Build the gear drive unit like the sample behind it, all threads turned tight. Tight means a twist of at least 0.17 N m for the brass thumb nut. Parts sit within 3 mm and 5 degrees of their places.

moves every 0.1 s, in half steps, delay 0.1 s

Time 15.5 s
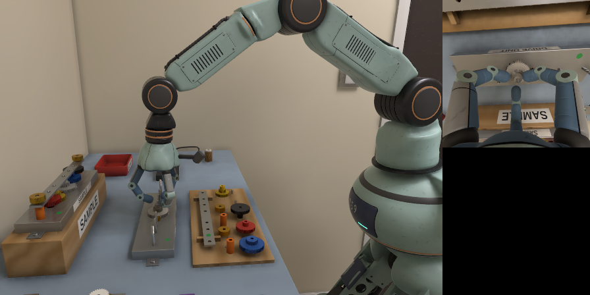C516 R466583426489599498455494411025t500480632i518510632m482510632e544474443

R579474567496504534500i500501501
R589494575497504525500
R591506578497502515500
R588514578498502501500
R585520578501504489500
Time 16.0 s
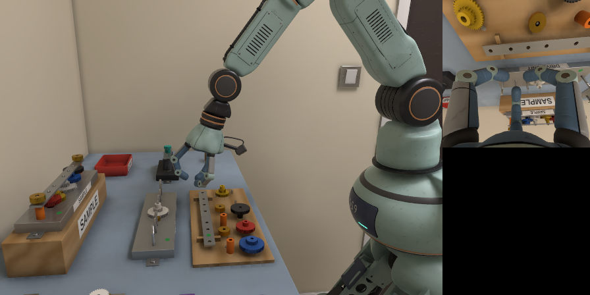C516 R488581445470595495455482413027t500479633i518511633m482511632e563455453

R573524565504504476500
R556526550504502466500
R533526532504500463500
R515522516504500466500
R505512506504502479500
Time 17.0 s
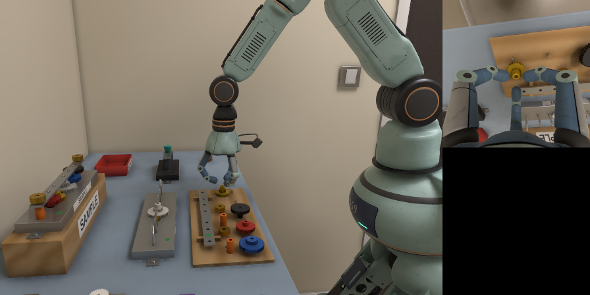C516 R502588458500600500450500413027t500479633i518511633m481511632e558458457

R501518502i500499500m501500501
R501526502
R500530500
R500524500
R499514498
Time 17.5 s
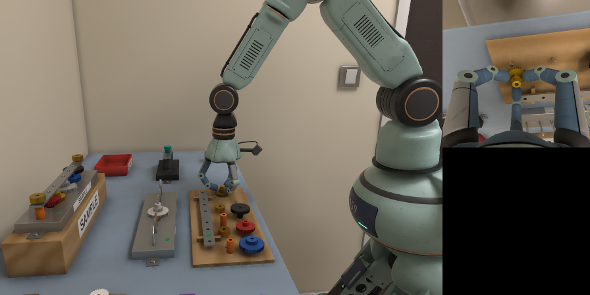C516 R502594458500600500450500413025t500480633i518510633m482511633e555461457

R500506500
hold
Ri500501500
Rm499500500
Rt500505500i495498500m504497500
Ri496498500
Rt500504500i496498500m504497500
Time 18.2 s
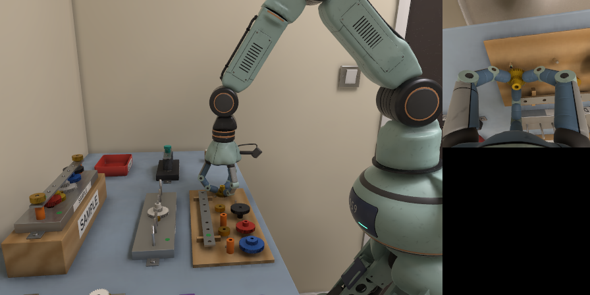C516 R502594458499600500450500413017t500484632i514508632m486508633e554462457

Rt500504500i496498500m504498500
Ri496498500m499500500
Rt500499499i499499499m501499499
Rt500501498i497498497m505497497
Rt500503497i495496495m508496495
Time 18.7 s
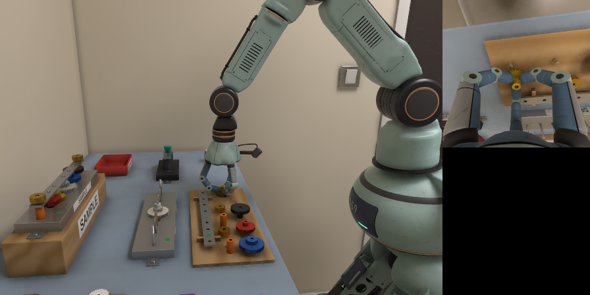C516 R502594458500600500450500413014t500485632i513507632m487507632e554462457

R500500500i494497496
R500488500t500504498
R497476497
R481464477
R464460452500498500500i495497497
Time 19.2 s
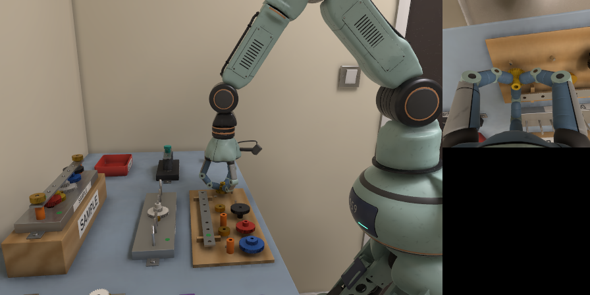C516 R499589454499600500450500413012t500486632i512507631m488507631e556460457

R444462427500496500500
R430466410500494500500
R425470404499494498500
R425476404499494498500
R423480401498494501500
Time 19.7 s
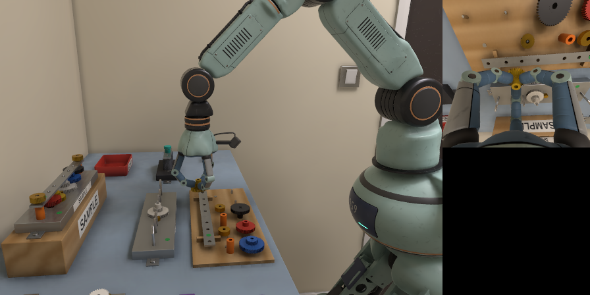C516 R483581433501600500454500411012t500486632i512507631m488507631e551466446

R425486401498494501500
R434494412498494501500
R446500430498494501500
R462506453498494501500
R480512475
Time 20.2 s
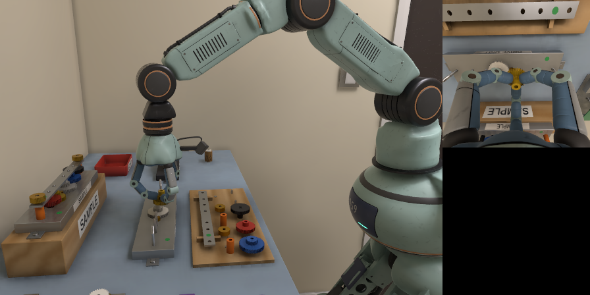C516 R467579412501600500459500409012t500486632i512507631m488507631e542480436

R492512491
R497508497
R500506500
hold
hold
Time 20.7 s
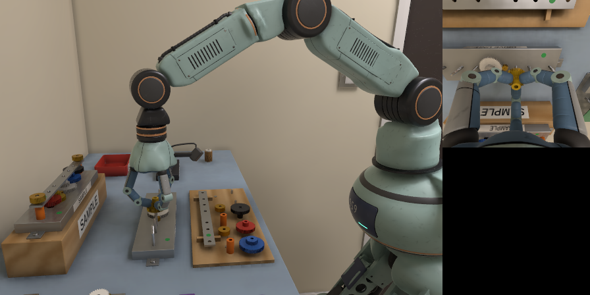C516 R466582410500600499460499408012t500486632i512507631m488507631e541482435

hold
Rm505497497
R500502500
R500504500
R500506500
R500510500
R500512500
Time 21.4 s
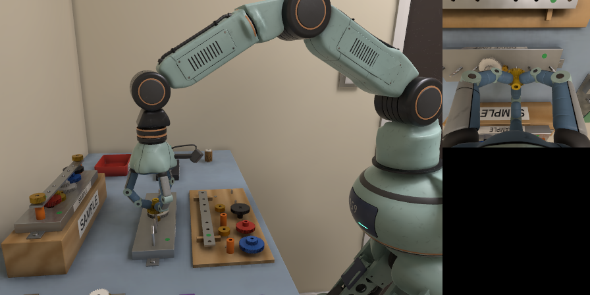C516 R466583410500600499460499408012t500486632i512507631m488506632e540483435

R500510500
R500510500
R500512500
R500512500
R500510500
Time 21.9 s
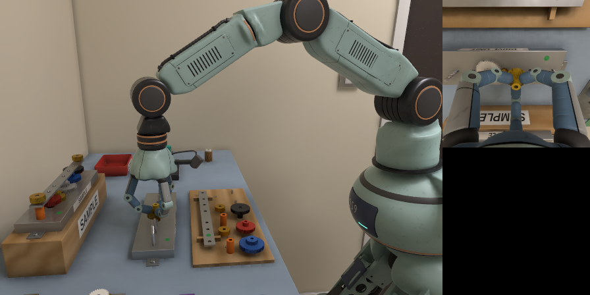C516 R466586410500600499460499408012t500486632i512507631m488506632e540484435

R500510500
R500512500
R500512500
R500512500
R500510500
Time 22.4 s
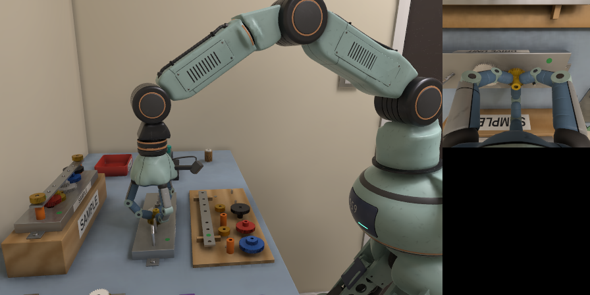C516 R466589410500600499460499408012t500486632i512507631m488506632e539486435

R500510500
R500512500
R500510500
R500506500
hold
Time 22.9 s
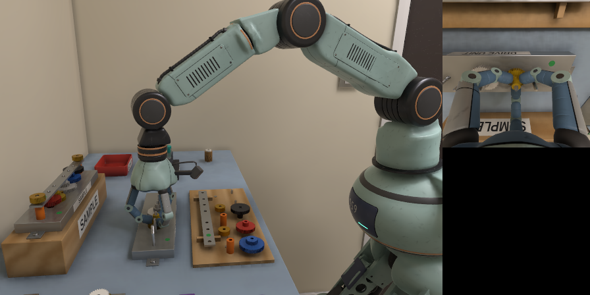C516 R466591410500600499460499408012t500486631i512507631m488506631e538487435

hold
Rt500502499i498498499m503498499
Rt500500501i499500500m501500500
Rt500498500i502501500m498501500
Rt500496500i503502500m496502500
Rt500496500
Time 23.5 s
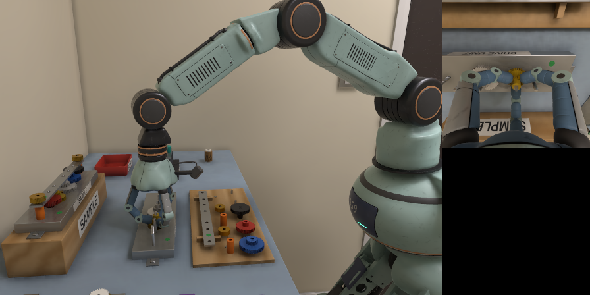C516 R466591410500600499460499408017t500483631i514508631m486508631e538487435

Ri502501500
Ri502501500
hold
R500496500
R500486500t500498501m499501501
R502464499498500510500t500499501
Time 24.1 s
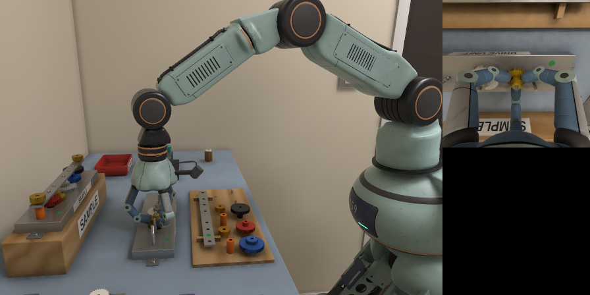C516 R466590410500600499460499408022t500481632i516509631m484508632e539486435

R506438501492502522500i500500501m499501501
R522418502488504533500i501501501
R548412502486506537500
R577422500485506535500
R601448498487506528500
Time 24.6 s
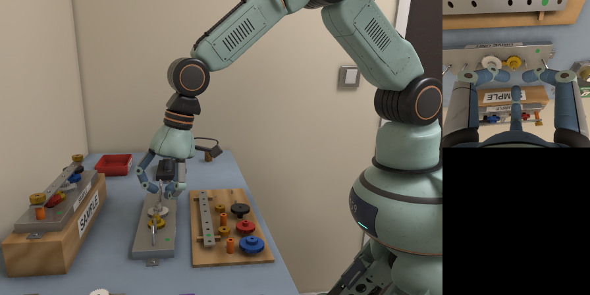C516 R475570410471595489460477411023t500480632i517510632m483509632e559459441

R614480498491508518500
R618504497493508508500
R614526495498506494500
R606546494503506482500
R584560496509506470500
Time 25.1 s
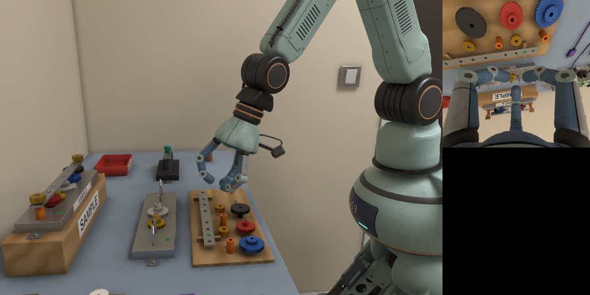C516 R507574409469594488454474415024t500480632i517510632m483509632e576448443

R557568498513506462500
R533562496513506459500
R512544496513504462500
R503524497510502471500
R500510500504500486500
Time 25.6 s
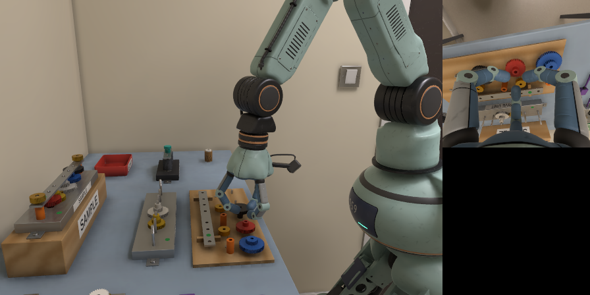C516 R514586409499600500446499416024t500480632i517510632m483509632e564456436

hold
hold
R500506500m501500500
R500514500t500503499i497498499m503498498
R500524503t500501500i501500500m501500500
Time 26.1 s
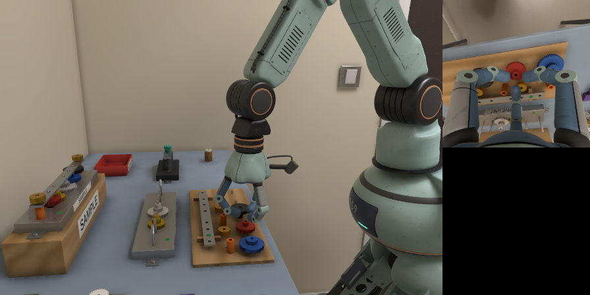C516 R514588409500600499446499416021t500482632i516509632m485509632e563457436

R500528503t500502499i498499499m503499499
R500522500t500500501i500500501m499501501
R500512500
R500506500i500500501
hold
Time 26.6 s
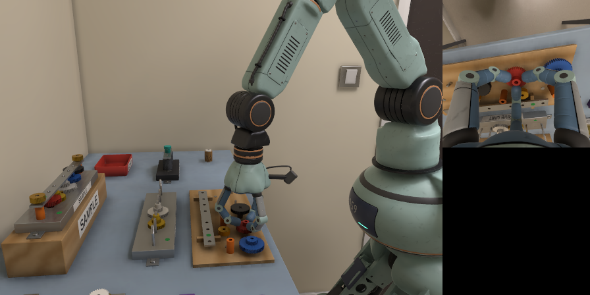C516 R514592409499600499446499416020t500482632i516509632m484509632e560460435

hold
Rt500499500
Rt500505500i496498500m504498500
hold
Ri496498500m504498500
Rt500504500i496498500m504498500
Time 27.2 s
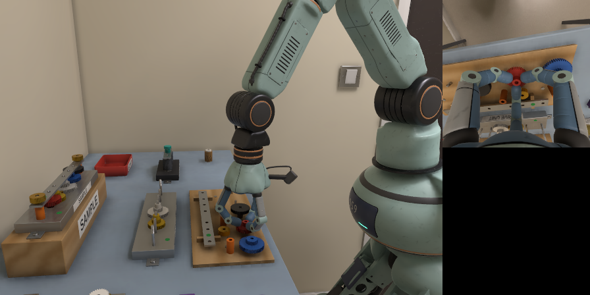C516 R514592409499600499446499416013t500487632i513508632m487508632e560460435

Rt500498500i496498500m504498500
Rt500500499i499499499m501499499
Rt500502498i497498497m503498497
Rt500505497i494497495m506497495
R500496500
R500486500
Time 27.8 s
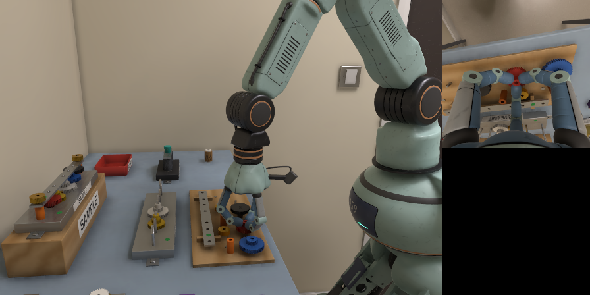C516 R514592409500600499446499416009t500487631i511506631m489506631e561460435

R496472498
R483454498
R461442496
R430446492
R406458488
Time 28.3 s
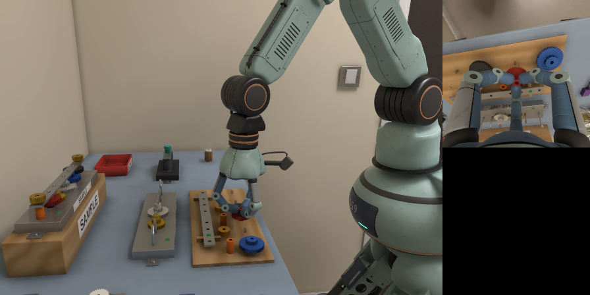C516 R506580408499600499446499416009t500488631i511506631m489506631e563458437

R395470487
R392482487
R392490487
R398498487
R412506489
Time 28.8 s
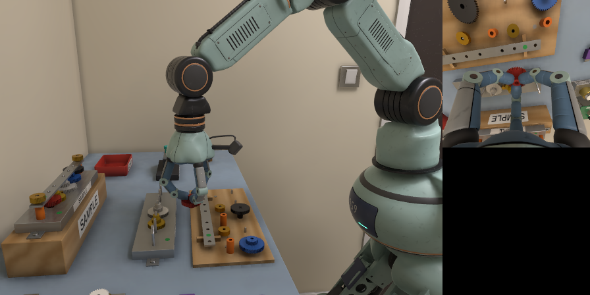C516 R477575405500600500446500416009t500488631i511506631m489506631e548472434

R431512491
R457516494
R479516496
R493512498
R499508498
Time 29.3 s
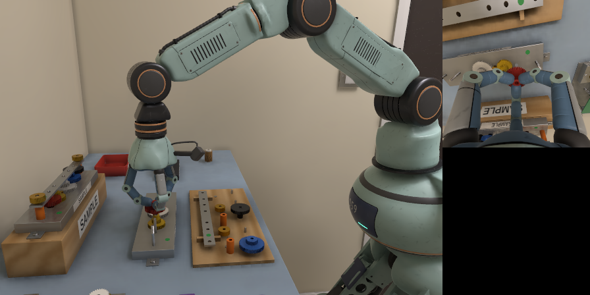C516 R467578403500600499446499416009t500488631i511506631m489506631e542483432

R500504500
hold
hold
hold
R500502500
hold
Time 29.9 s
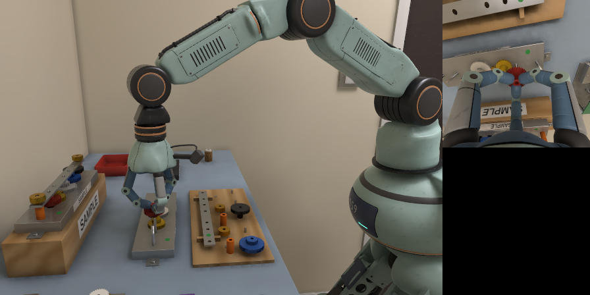C516 R467579403499600499446499416009t500488631i511506631m489506631e542483432

R501506502
R501510502
R498512501
R500510500i495496496
R500510500
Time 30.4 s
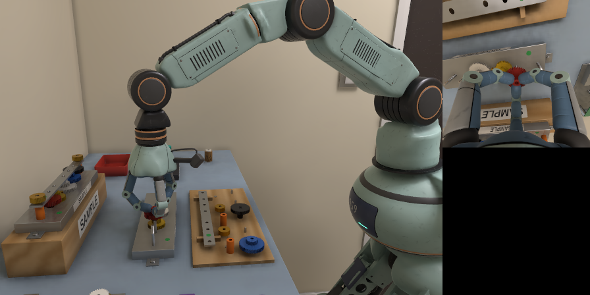C516 R467582403500600499446499416009t500488631i511506631m489506631e541484432

R500510500
R500512500
R500512500
R500512500
R500512500
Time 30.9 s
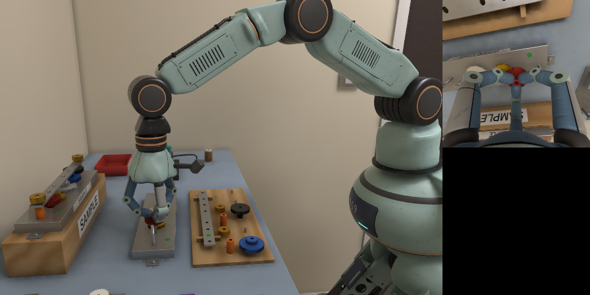C516 R467585403500600499446499416009t500488631i511506631m489506631e540485432

R500512500
R500512500
R500510500
R500510500
R500510500
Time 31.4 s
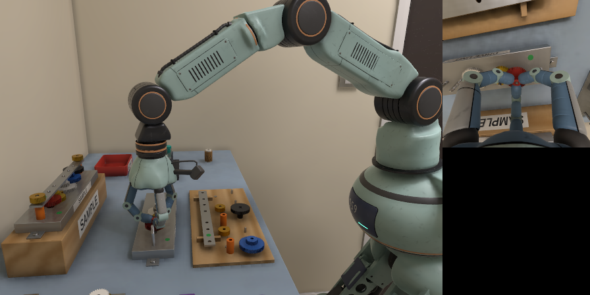C516 R467588403500600499446499416009t500488631i511506631m489506631e540486432

R500512500
hold
hold
R500500500
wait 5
Rt500502499i497498498m503498499
Rt500501500i499500500m501500500
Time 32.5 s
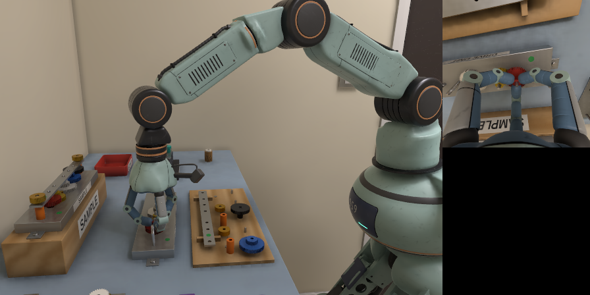C516 R467589403499600499446499416009t500488631i511506631m489506631e539487431

Rt500498500i502501500m498501500
Rt500496500i503502500m496502500
Rt500491500i507504500m492504500
Rt500490501i508505501m492505501
Rt500490502i506504501m495503501
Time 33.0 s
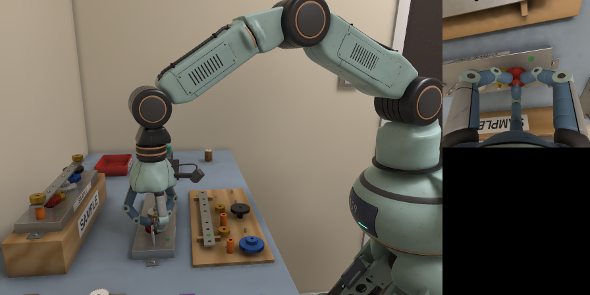C516 R467589403499600499446499416024t500479631i518510631m483510632e539487431

Rm497502501
Rt500496501m498501501
Rt500500501i501501501
R500496500t500503500
R500486500
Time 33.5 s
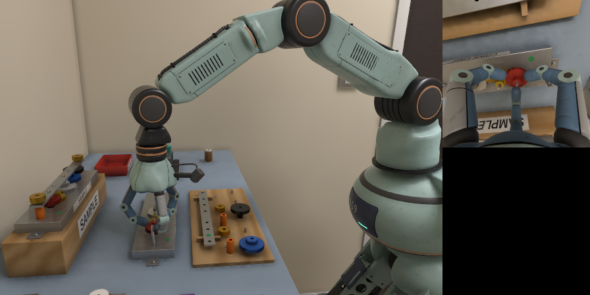C516 R467589403499600499446499416032t500474633i520512632m480511632e539487432

R504466499497504505500
R514442499491510520500i499499500
R542434495484520531500t500501500
R581448486478534533500m501500500
R608470478476544527500
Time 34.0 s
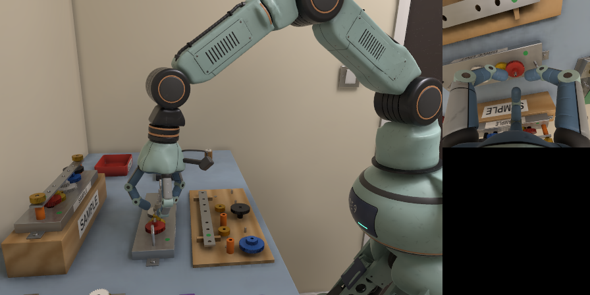C516 R475576401479597490436479426030t500477633i520511633m480512633e554466436

R621494475475550517500
R621514475480550503500
R617528473486550488500
R604534476493548475500
R588538478501550463500
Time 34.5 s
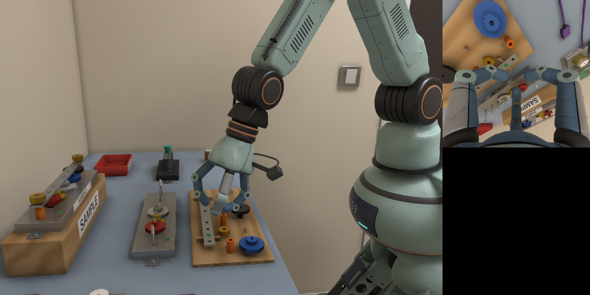C516 R503578395471595486413468462030t500477633i520511633m481512633e570453435

R563536483509544460500
R532530489513530462500
R515520493512516467500
R505510496506506482500
hold
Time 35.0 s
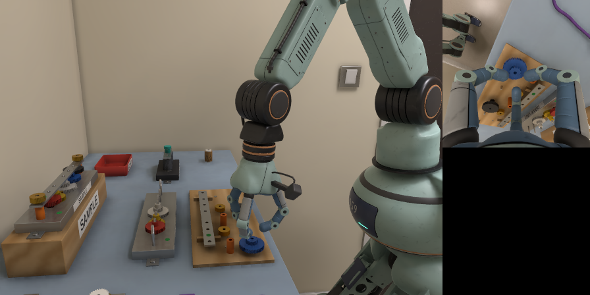C516 R516586392499600500401499488029t500477633i520511633m481512633e564460428

hold
hold
R498508501
R500516503
R501522502
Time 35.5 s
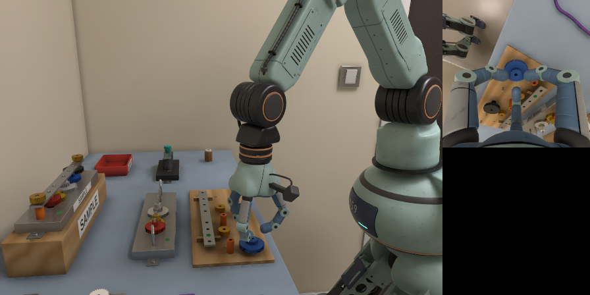C516 R516587392500600500401500489029t500477633i520511633m481512633e563460428

R500526500
R500522500
R500514500
hold
hold
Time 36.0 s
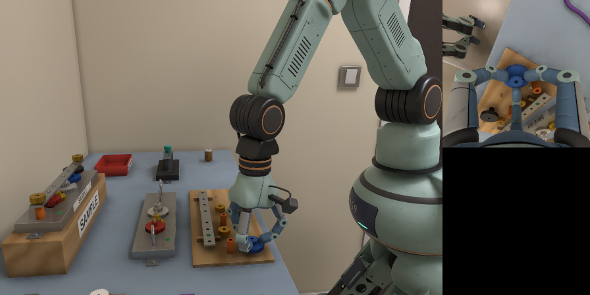C516 R516592392500600500401500489029t500477633i520511633m481512632e561463427

R500502500t500501500i499500500m501499500
Rt500504500i496498500m504497500
hold
Rt500504500i496498500m504497500
Rt500504500i496498500m504498500
Ri496498500m504498500
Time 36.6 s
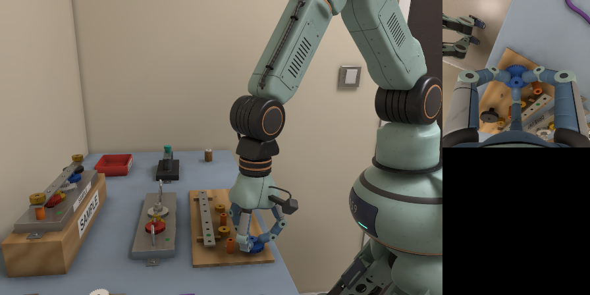C516 R516592392500600500401500489020t500482632i516509632m485509632e561463427

Rt500499500i499499500m501500500
Rt500501498i497498497m503498497
Rt500503497i494497495m506497495
Rt500505497i493496495m507496495
Rt500504498
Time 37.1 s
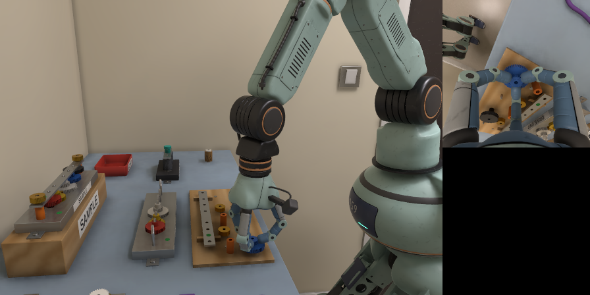C516 R516592392500600500401500489017t500483632i514508631m486507631e561463426

R500492500i494497497m506497497
R500482500
R491466508
R477450519
R452446536500502500500
